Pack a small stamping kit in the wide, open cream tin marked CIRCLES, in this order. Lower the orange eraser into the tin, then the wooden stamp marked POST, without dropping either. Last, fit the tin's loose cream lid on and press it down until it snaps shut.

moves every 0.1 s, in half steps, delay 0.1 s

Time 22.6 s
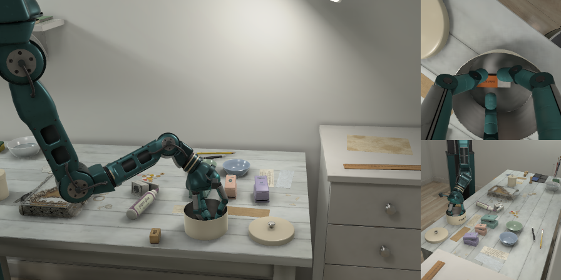C522 R499673542522596483403523506029t500486653i516509650m468518653e410636526

R450440493504506504500
R434452485508516506500
R427468482511528510500
R427484480512532512500
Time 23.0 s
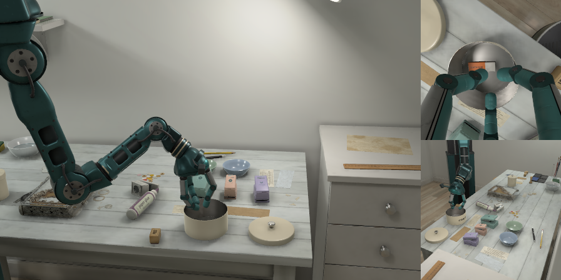C522 R487661540518597486403520515029t500486653i516509650m468518653e405637524

R432494480513532513500
R433502478513532513500
R433504478512532512500
R435510479513530511500
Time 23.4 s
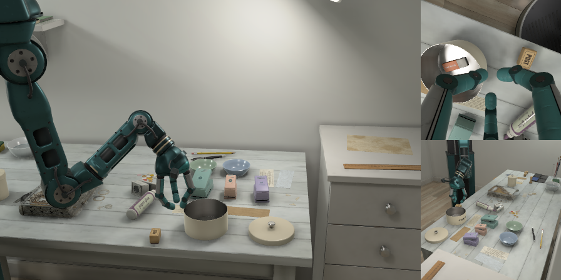C522 R473660537509599492407511536029t500486653i516509650m468518653e401638522

R438516481511528510500
R453522486507520508500
R471524490504512506500
R487518496503506504500
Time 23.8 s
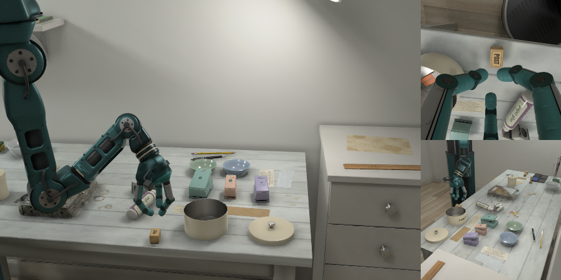C522 R460663533501600499416502554029t500486653i516509650m468518653e393638518

hold
hold
hold
R500506500t500487500i507504503m508495499
R500516500t500482500i511506503m504497499
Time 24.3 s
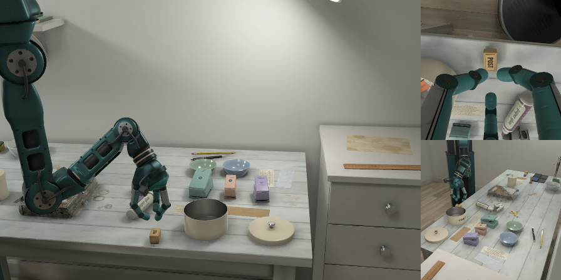C522 R459665533500600500417500556030t500486653i516509650m469518653e391638517

R500524500498500499500t500485500
R502526501
R499528502
R499530502
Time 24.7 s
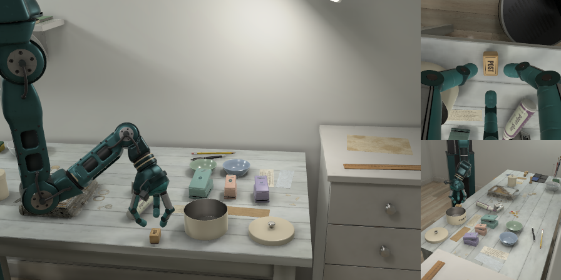C522 R459670533500600499417500556045t500469653i526515652m473516652e390638516

R500526500
R500520500
R500514500
R500512500
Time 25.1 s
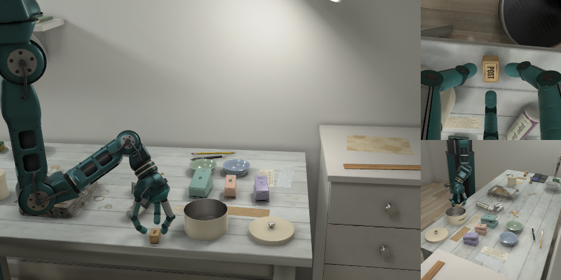C522 R459676533500600499417500556046t500469653i527515653m473516652e388638515

R500510500
R500510500
hold
hold
